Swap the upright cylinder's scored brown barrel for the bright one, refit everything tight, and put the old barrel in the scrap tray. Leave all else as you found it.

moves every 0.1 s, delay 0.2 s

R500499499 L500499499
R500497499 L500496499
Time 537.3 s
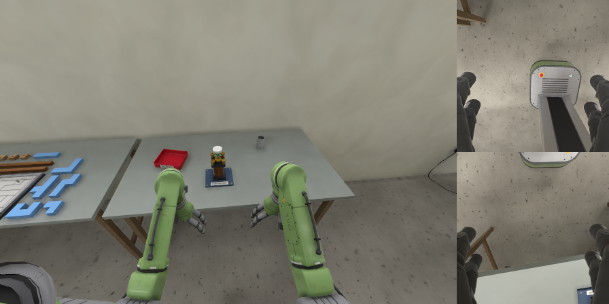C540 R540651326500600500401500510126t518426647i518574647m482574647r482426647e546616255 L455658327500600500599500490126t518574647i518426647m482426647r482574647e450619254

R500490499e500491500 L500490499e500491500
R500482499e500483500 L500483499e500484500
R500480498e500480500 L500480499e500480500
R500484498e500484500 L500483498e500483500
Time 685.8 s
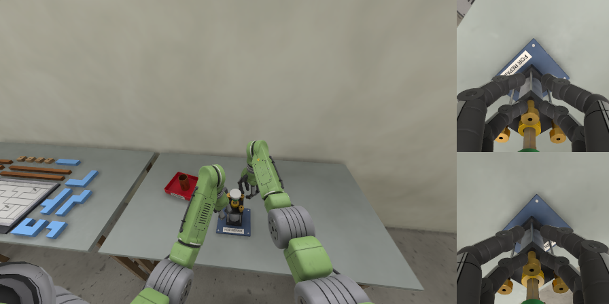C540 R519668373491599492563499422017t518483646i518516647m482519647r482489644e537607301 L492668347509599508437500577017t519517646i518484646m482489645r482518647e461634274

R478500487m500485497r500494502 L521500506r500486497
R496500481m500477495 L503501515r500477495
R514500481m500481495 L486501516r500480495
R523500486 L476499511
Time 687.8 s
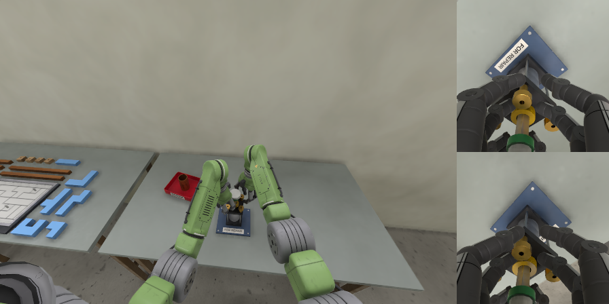C540 R520668366489599492564501423017t518483646i518517647m482514646r482464650e538612294 L490668353510599508437501577017t519516646i518483646m482465650r482514645e461632280

R499501521r500528493 L508501483m500518495
R499499510r500518494 L507500491m500504499
Rr500501500 Lm500498501
Rr500495502 L501499497
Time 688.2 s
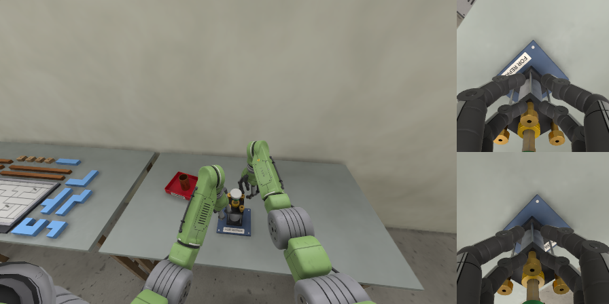C540 R522668373491599492563499423017t518483646i518517646m482516647r482490644e538609301 L490668347509599508437500577017t519517646i518483646m482487645r482516646e460633273

Rr500493503 Lm500497501
hold
R499500499
R499500500 L499500500
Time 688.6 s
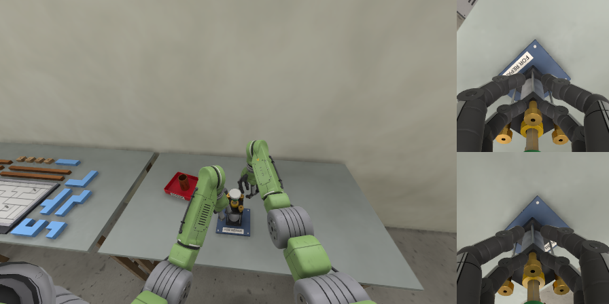C540 R522668373491599492563500422017t518483646i518517646m482516647r482484646e538609301 L490668347509599508437500577017t519517646i518483646m482484647r482516646e460633274

R499500499 L499500499
hold
R500499498
hold
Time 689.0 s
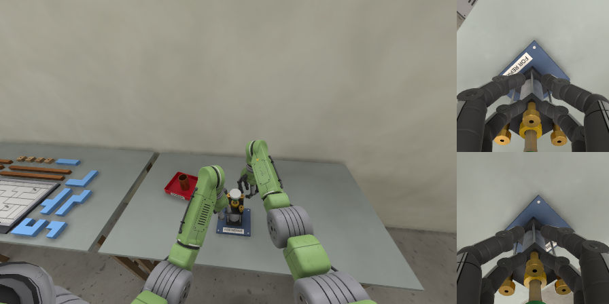C540 R521668373491599492563500422017t518483646i518517646m482516647r482484647e538609301 L489668346509599508437500577017t519517646i518483646m482484647r482516646e459633273

R500499498500499500500t500496500i500503500m500504500r500496500 L501499499500499500500t500504500i500496500m500496500r500504500
R498500499500493500500t500493500i500507500m500508500r500492500 L503500499500493500500t500507500i500493500m500492500r500508500
R496500500500488500500 L506500498500488500500i500493500
R494500499500486500500m500504500 L507500499500486500500m500496500
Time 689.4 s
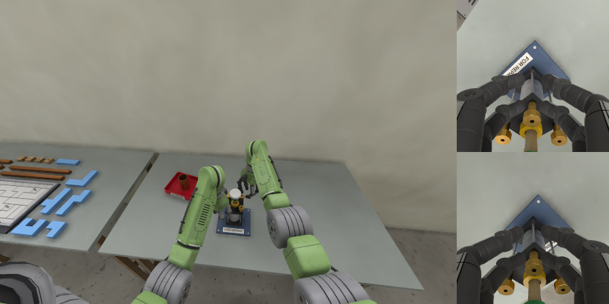C540 R521668373491599492566500425024t518480647i518520646m482520647r482480647e538609301 L490668347509599508434500575024t519520646i518480646m482480647r482519646e460633273

R494499497501486500500 L507499500500486500500
R493498495501486500500 L508499502500486500500
R493499493500486500500t500503500i500497500m500497500r500504500 L508499503500486500500t500497500i500503500m500503500r500497500
R494500493500490500500t500509500i500491500m500491500r500510500 L506499503501490500500t500491500i500509500m500509500r500491500
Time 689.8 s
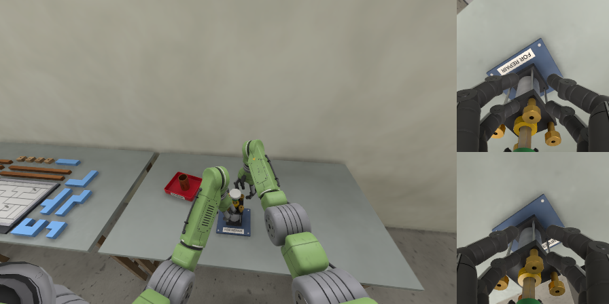C540 R518668372493599491580500441031t518476646i518524646m482524647r482476647e536607301 L493668347507599509419500559031t519523646i518476647m482476647r482524646e461634274

R496499495500495500500t500511500i500489500m500488500r500512500 L503499502500495500500t500489500i500512500m500512500r500489500
R498499497500498500500t500505499i500493498m500492498r500508498 L502499501500498500500t500496499i500507498m500508498r500493498
R500499498500502500500t500511494i500481491m500478490r500521490 L500499500500502500500t500488494i500520491m500522490r500479490
R502500496500514500500t500521488i500469481m500463478r500536478 L498499501501514500500t500478487i500532480m500537477r500464478
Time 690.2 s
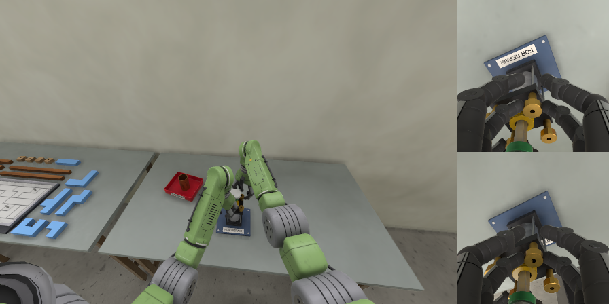C540 R516668371494599490586500449012t518486646i518514646m482519648r482483648e535607301 L495668349506599510414500551012t519514646i518486646m482482648r482518647e463634276

R504499495500526500500t500524484i500466476m500456470r500543470 L496499503501526500500t500475484i500534476m500544470r500456471
R504499494500532500500t500517490i500477485m500460475r500539475 L496498504500532500500t500483489i500524484m500540474r500460475
R503499494500533501500t500510494i500487492m500468483r500532482 L497498505500533500500t500490494i500515492m500532483r500469484
R503498494500533501500t500503498i500495498m500477490r500523489 L498498505501533499500t500497498i500506497m500523489r500478490
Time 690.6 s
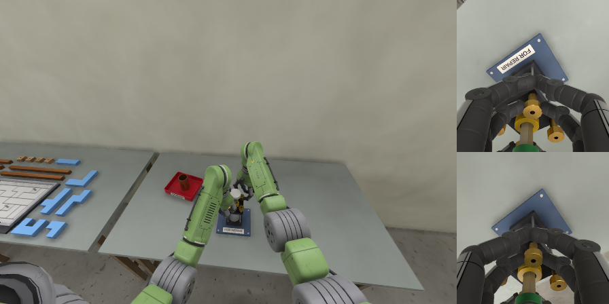C540 R518668370492599492567500425000t518493642i518503640m482517646r482483646e536611298 L493669349508599507433500574000t519507642i518497640m482484646r482516645e462632277

R504498495500530500500t500500499i500500499m500481492r500519492 L499498505501531499500t500500499i500501499m500519492r500482493
R502499496500519500500t500495501i500506502m500487495r500513495 L501498503501520500500t500505501i500495502m500513495r500488496
R501499497500508500500t500488503i500516505m500499499r500501498 L502498500501509500500t500512503i500484505m500501499r500500499
Rt500484504i500521506m500506500r500494500 L502498499t500516504i500479506m500494500r500507501
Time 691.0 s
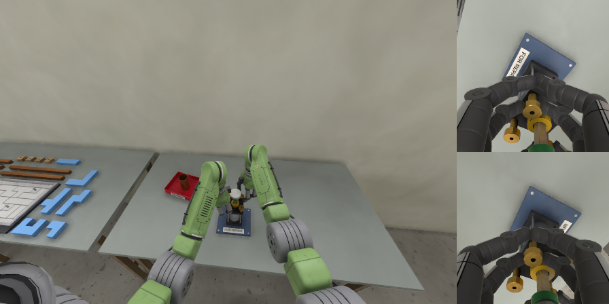C540 R519668368489599497533500406000t518490642i518505640m482518646r482483647e538616294 L492669351511599504466500594000t519510642i518495641m482482646r482517646e462630279

R501499499499499500500m500507500r500493500 L502498499500500500500i500483504m500493500r500507501
R500499501500488500500r500494500 L502499497500489500500r500506501
R499499503500476500500i500503501r500497501 L502500495500477500500i500497500m500498500r500503500
R497499503500469500500m500500501r500499500 L503500493500469500500r500501500
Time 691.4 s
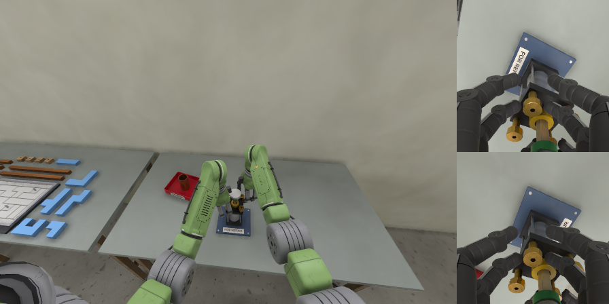C540 R518668368489599496538500408034t518475646i518525646m482524646r482476646e537615295 L493668351511599505462500592034t519525646i518475647m482476646r482524647e461630279

R496499503500466500500t500502500i500498500m500497500r500503500 L504499493500466500500t500498500i500503500m500503500r500496500
R495499503500466500500t500508500i500492500m500492500r500509500 L504499494500466500500t500493500i500508500m500509500r500490500
R496499502500470500500t500511500i500488500m500488500r500512500 L504499496500470500500t500490500i500511500m500511500r500488500
R498499501500482500500t500511500i500488500m500490500r500507500 L502499497500482500500t500489500i500511500m500507500r500495500
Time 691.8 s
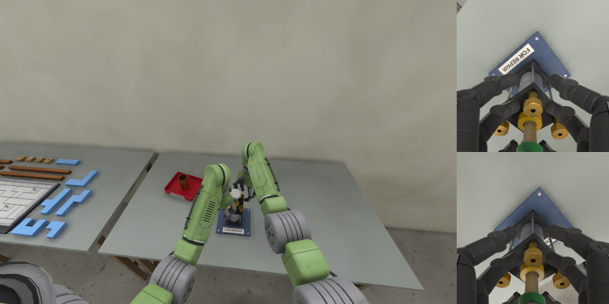C540 R517668370493599490580500441025t518480646i518521647m482520647r482480647e536609300 L494668349507599510420500559025t519521646i518479647m482481647r482519647e462633276

R500499499501496500500t500505497i500490495m500488495r500511495 L501500498500496500500t500496500i500505500m500499500r500501499
R502500497501513500500t500513492i500477487m500472485r500527485 L499500501500513500500t500496500i500504500r500501499
R504500496500527500500t500522486i500467477m500459473r500540473 L496500502500526500500t500497499i500506498m500510497r500488497
R505499495500532500500t500520487i500472480m500457471r500542471 L495500503500532500500t500486494i500521490m500526489r500472489
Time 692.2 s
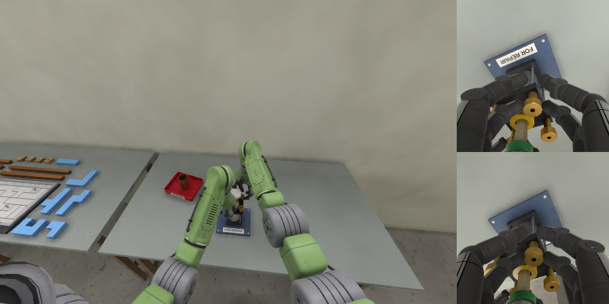C540 R517668371494599490582500443000t518490643i518506641m482518646r482483646e535608300 L494668349507599510418500558011t519514646i518487647m482481647r482520647e462634276

R504498495500532500500t500511494i500485491m500465480r500534480 L496499503500532500500t500477487i500534478m500540477r500459477
R504498495501533500500t500505497i500494496m500474487r500526487 L497499503500532500500t500477485i500533476m500545471r500455470
R504498495501530500500t500501499i500498499m500478490r500522490 L498499504500530500500t500481488i500526481m500541475r500459474
R504498496500519500500t500496501i500504502m500485494r500515494 L500499502500519500500t500491493i500514490m500530484r500470484
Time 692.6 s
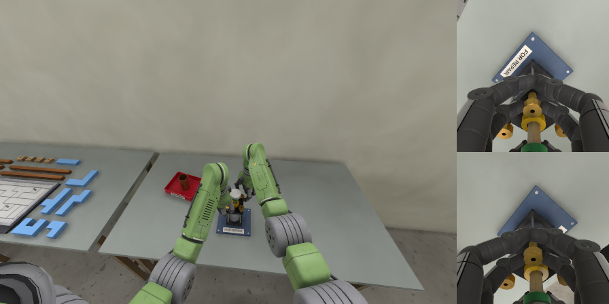C540 R518668368489599495542500409000t518492642i518503639m482517646r482484646e538614296 L493668351511599505458500591000t519507643i518497642m482484646r482516646e462631278

R503498498500509500500t500488504i500516506m500498499r500502499 Lt500508501i500492501m500508496r500492496
R502499499t500484505i500522507m500506501r500494501 L502499499501503500500t500518503i500478505m500494500r500507500
R502499499t500490503i500516505r500495500 L501499498t500513504i500482506m500498500r500502500
R504499500t500492501i500512502m500508501r500491500 L498499497500500500500t500512502i500484503m500493500r500507500
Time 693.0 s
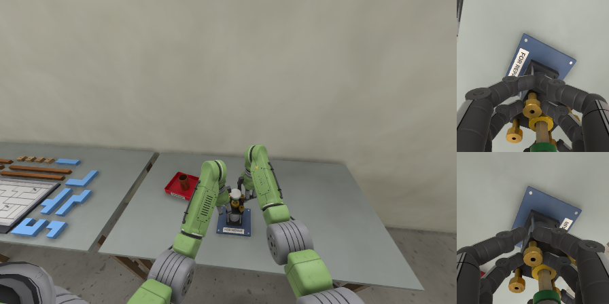C540 R519668368489599497531500405020t518480645i518516645m482519646r482481646e538616294 L492668351512599504469500595009t519515644i518490643m482481646r482518646e462630279

R508499501500499500500t500496500i500506500m500506500r500495500 L493499496t500506501i500491501m500493500r500508500
R514499503t500498500i500503500m500503500 L486499494500499500500m500495500
R518499503500501500500t500499500i500500499m500499500r500501500 L481499494500500500500t500499500i500499500m500499500r500501500
R519499499500506500500t500507498i500489497m500488497r500511497 L480499498500505500500i500501500m500501500r500498500
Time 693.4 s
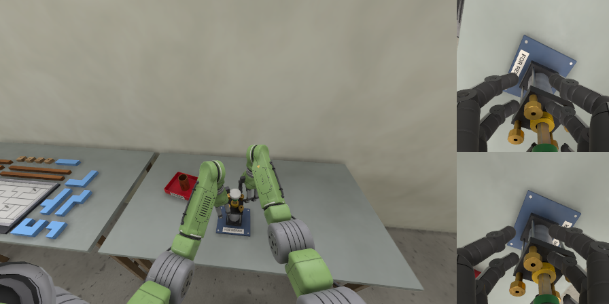C540 R522668369489599497532500405038t518473646i518527647m482526647r482474647e539616295 L489668350512599504468500595037t519527647i518474647m482475646r482527646e460630278

R518500490500513500500t500502500i500497500m500498500r500502500 L482500508500513501500i500502500r500497500
R513500470500527500500t500506499i500491499m500491498r500509498 L488500528500528501500m500501500
R505500452500540500500t500499501i500503501m500504501r500496501 L495499545500541500500t500499500
R495500446500546500500i500503501r500496501 L505498551501546500500i500501500
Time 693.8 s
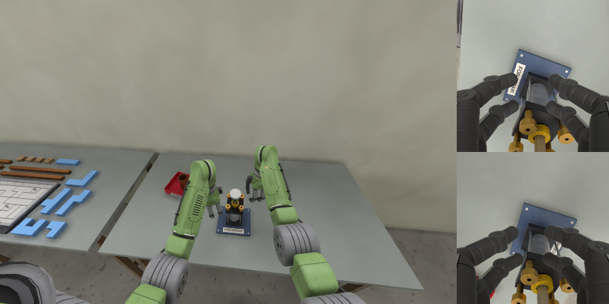C540 R529668364488599499510501401028t518477646i518521646m482520646r482480646e543621289 L482669355512599501490500599034t519525646i518475647m482475646r482524646e458627282

R486500451499544501500e498517452 L514498547501544500500e507482531
R482500469499532501500 L518498529501532500500
R482500487499518500500 L518498511500518500500
R487500497 L512498502501507500500
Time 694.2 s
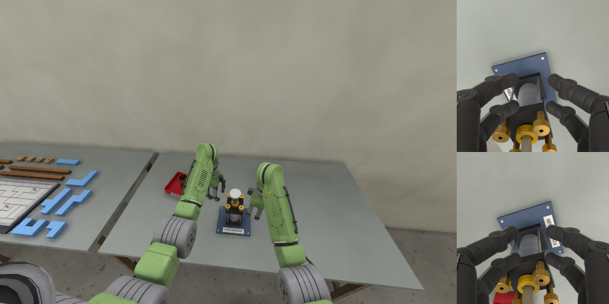C540 R524668346490599507450501413031t518476646i518523646m482523646r482476646e542630269 L487668374510599493550501586032t519524646i518476647m482476646r482524646e462617303

R494499499499502500500 L505500498
R498499499
R499499499 L501499498
hold
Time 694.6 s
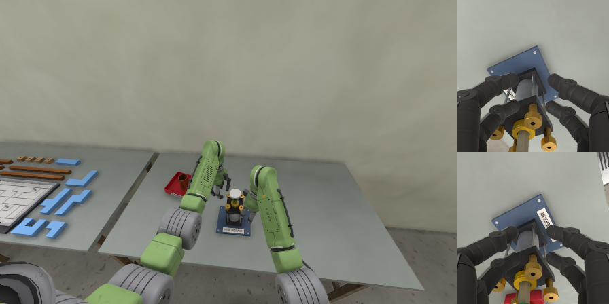C540 R521668345490599507446500416031t518476646i518523646m482523646r482476646e541630269 L490668374510599493553500585032t519524646i518476647m482476646r482524646e464616303

hold
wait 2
R501500499 L501499499
R502500499
hold
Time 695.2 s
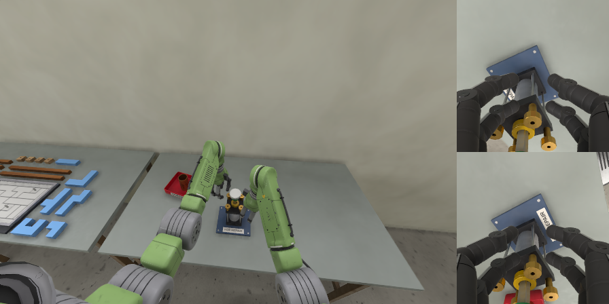C540 R521668346490599507447500415031t518476646i518523646m482523646r482476646e541630269 L490668374510599494553500585032t519524646i518476647m482476646r482524646e464616303

hold
R499499500 L501499498
R496499502 L504499496
R492498503 L507499494500501500500
R490498504 L508499493
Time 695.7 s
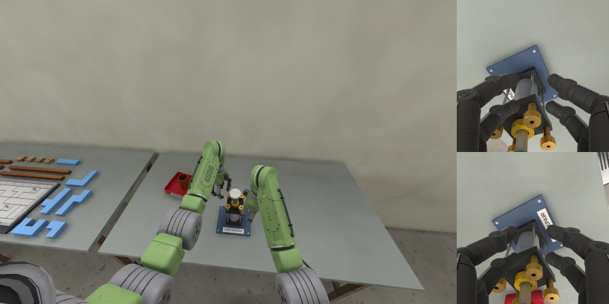C540 R521668346490599507447500415031t518476646i518523646m482523646r482476646e541630270 L490668374510599494553500585032t519524646i518476647m482476646r482524646e465616303

R491499505t500502500i500497500m500498500r500502500 L508499492t500498500i500503500m500502500r500498500
R493499504500498500500t500508500i500492500m500492500r500508500 L507499494500498500500t500492500i500509500m500508500r500492500
R495500502500497500500t500512500i500489500m500489500r500512500 L505499495500497500500t500488500i500512500m500512500r500489500
Rt500503499i500494499m500495499r500505499 Lt500497500i500502499m500502500r500498500
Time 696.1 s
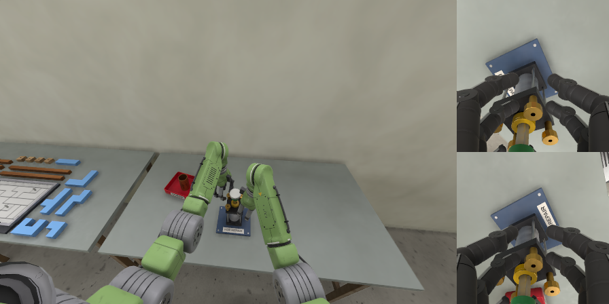C540 R518668348490599506447500415028t518477646i518522647m482522646r482477646e539629272 L494668371510599494553500585029t519523646i518477647m482477646r482523646e466617301

R499499499500501501500t500511495i500482492m500481492r500519492 L501499498500501500500t500494497i500511495m500511495r500488495
R498499497500512501500t500520488i500469481m500465480r500534480 L502500500500512500500t500485491i500525486m500527486r500472486
R497499496500525500500t500527484i500464474m500456471r500544471 L503499502500525500500t500474484i500538475m500540474r500458473
R496499495500531500500t500518489i500475483m500459474r500540474 L504498503500531500500t500478487i500530479m500542472r500457472
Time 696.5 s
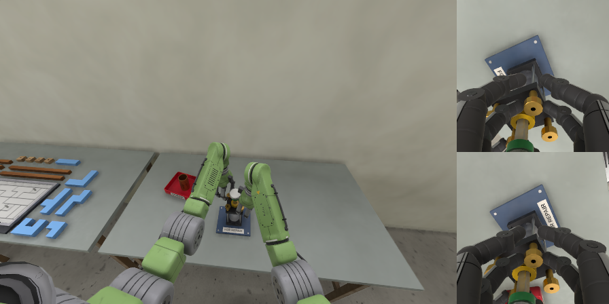C540 R517668349490599506446500416000t518490643i518506642m482518646r482483646e539629273 L495668371510599494554500584007t519513645i518489644m482483646r482519646e467616302

R495498495501533500500t500511494i500485491m500467482r500532482 L505498502500533499500t500485492i500520488m500535480r500464480
R494498495501533500500t500504498i500493497m500475489r500524489 L505498502500533499500t500492495i500511494m500527486r500472486
R494498496500531500500t500500499i500498499m500480492r500519492 L505498501501531500500t500496497i500506497m500523490r500477490
R496498499500520500500t500496500i500504501m500486494r500513494 L503498500501520500500t500501499i500499499m500516493r500483493
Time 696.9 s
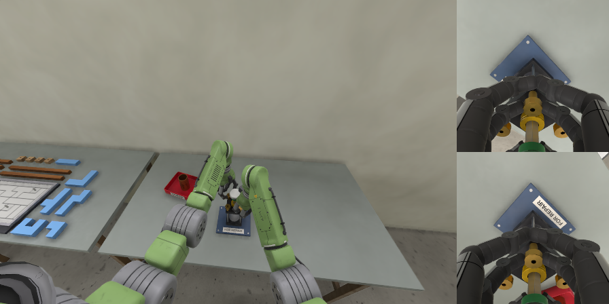C540 R515668347494599510415500447000t518492642i518502640m482517646r482483646e538632270 L496668372506599489585500553000t519508642i518498640m482483645r482517645e469611305

R498498500500509500500t500489503i500515505m500498499r500502499 L501498499500508500500t500510503i500486505m500504499r500496499
Rt500484504i500522506m500506501r500495500 Lt500517504i500478506m500495500r500506501
R500499499500500500500i500519505m500507501r500494501 L500499498500500500500i500480506m500494501r500507501
R502499499500490500500i500510502m500507501r500494501 L498499497500490500500m500494501r500507501
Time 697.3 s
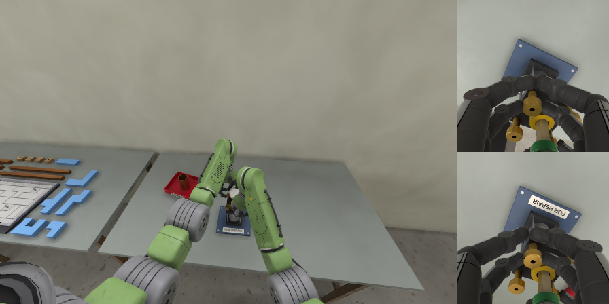C540 R514668347497599511405500468019t518480645i518515645m482519646r482480646e537632270 L497668373504599489595500531016t519518645i518486644m482481646r482519646e471609306

R504499500500478500500t500499500m500503500r500497500 L496499496500478500500t500502501i500496501r500503501
R505499501500470500500t500501500 L495499496500469499500t500500501m500499500r500501500
R505500502500466500500i500498500m500497500r500504500 L495499495500465499500i500503500m500504500r500497500
R505500504501465500500t500506500i500492500m500491500r500509500 L495500495500466500500t500494500i500508500m500509500r500491500
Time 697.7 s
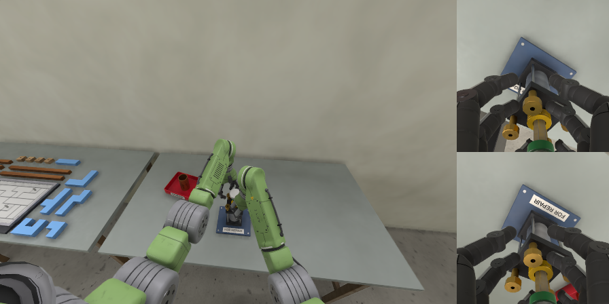C540 R515668347494599510414500449035t518474646i518525647m482525647r482476647e538631271 L496668372506599490586500551035t519526646i518475647m482476647r482525647e468612305

R504499504501468500500t500510500i500488500m500488500r500512500 L495500495500469500500t500488500i500512500m500512500r500488500
R502499501500481500500t500511501i500489500m500493500r500505500 L497499496500480500500t500488500i500508500m500506500r500494500
R501499499500495500500t500504500i500494499m500500499r500500499 L499499498500495500500t500495500i500506500m500500499r500499499
R499499497500512500500t500504500i500497500r500500499 L501500500500512501500t500498499i500505498m500508497r500492497
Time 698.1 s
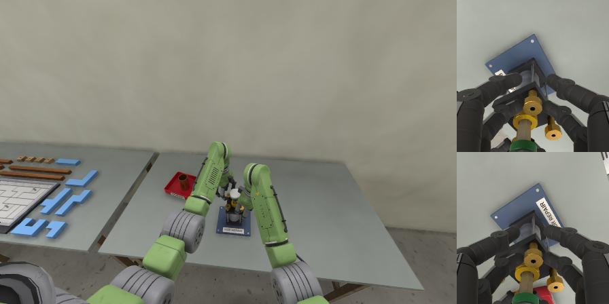C540 R517668349490599507447500415018t518482646i518517647m482519648r482482648e539629273 L495668371511599494553499585017t519517647i518484647m482482648r482519648e466617301

R497500495500525500500t500506497i500490496m500485495r500515495 L503499502500525501500t500490495i500516492m500521491r500479491
R496499495500531500500t500517492i500475487m500469486r500531486 L504499503500531500500t500481490i500528484m500533483r500466483
R496499495500532500500t500525485i500464475m500457474r500543474 L504499503500533500500t500475485i500535476m500545471r500454471
R495499496500532500500i500471479m500457473r500543473 L504498502500533500500t500481488i500526482m500543474r500457474
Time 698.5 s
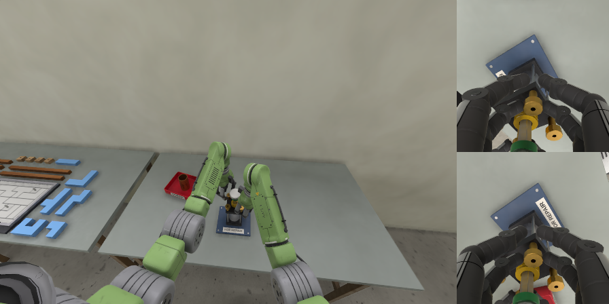C540 R516668348492599508430500429001t518490645i518507644m482518647r482482647e538631271 L496668371508599492570500571000t519508644i518495642m482483647r482518647e468614303

R495498496500530500500t500516490i500477484m500462478r500539478 L505498501500530500500t500485490i500521486m500538478r500462478
R497498497501520500500t500508494i500487491m500471485r500529485 L503498500501519500500t500493495i500511493m500529486r500471486
R498499498501509501500t500493501i500507501m500490496r500510496 L501498499501508500500t500508501i500491502m500509496r500491496
Rt500482503i500522505m500505500r500495500 L500499499500503499500t500518503i500477505m500495499r500505500
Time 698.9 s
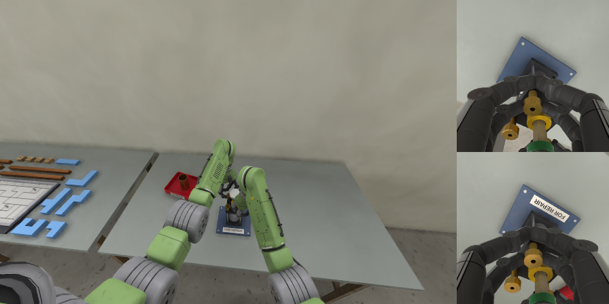C540 R514668346496599511406500467000t518492643i518503642m482517646r482483647e537633270 L497668373504599489594500533000t519508643i518498641m482483647r482517646e470609306

R500498500500501500500t500487504i500518506m500502501r500499500 Lt500512504i500482506m500499500r500502500
R501499497t500488502i500517503m500508500r500494499 L498499502500500500500t500511502i500484503m500494499r500507500
R502499493500499500500t500494501i500510501m500509500r500493500 L497499506t500506501i500491501m500492500r500507500
R505500486i500506500m500507500r500494500 L495499512m500493500
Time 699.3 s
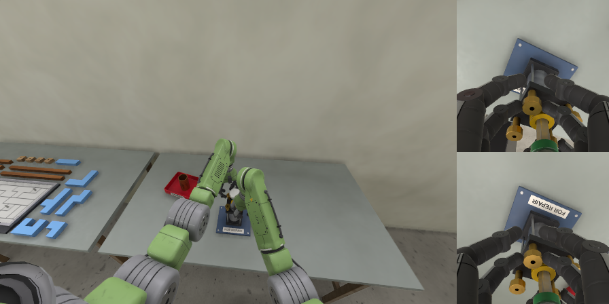C540 R514668347496599512405500469026t518478646i518520647m482520647r482480647e537633270 L497668373504599488595500531027t519522646i518480646m482480647r482520646e470609307

R506499482m500502500 L494499515m500497500
R504499486r500499500 L496498509t500500499i500499500r500501500
Ri500499500 L498498502t500499500
Rt500501500i500499500 Li500501500
